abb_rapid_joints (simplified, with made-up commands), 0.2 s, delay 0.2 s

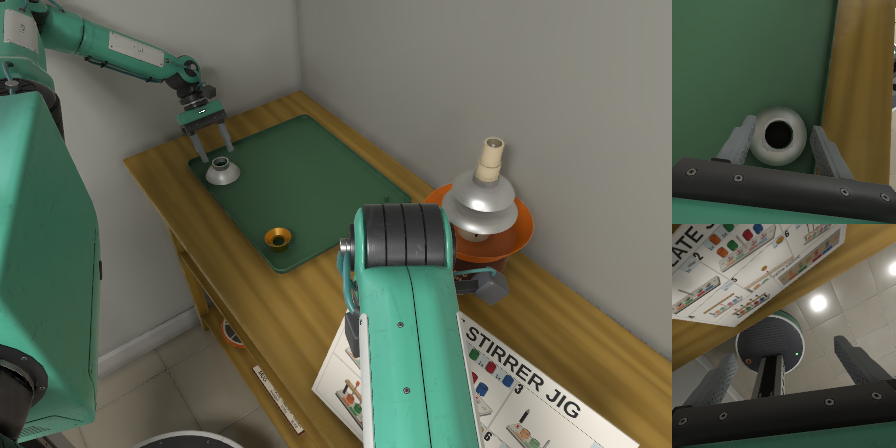R joints 99 50 -84 123 -79 97 -106, 460 -198 354, 0 0 -100, 0 -100 0, 110. L joints 75 101 -113 85 -43 58 -111, 331 656 78, 20 -51 -84, -93 -36 0, 62. Torso joints 760. Camera 332 -462 878, 19 68 -71, 96 -29 -2
T_ROB_R: MoveAbsJ [98.6,50.5,-84.2,123.3,-78.5,97.3,-106.1], v10, fine, tool0;
T_ROB_R: g_MoveTo 110.0;
T_ROB_L: MoveAbsJ [74.9,100.7,-113.0,85.1,-43.0,58.0,-111.1], v10, fine, tool0;
T_ROB_L: g_MoveTo 62.2;
Set_torso [759.9];

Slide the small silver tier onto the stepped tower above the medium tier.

T_ROB_R: MoveAbsJ [98.6,50.5,-84.2,123.4,-78.5,97.3,-106.1], v10, fine, tool0;
T_ROB_L: MoveAbsJ [73.7,97.9,-116.5,82.7,-38.8,54.6,-115.4], v80, fine, tool0;
T_ROB_L: g_MoveTo 59.2;
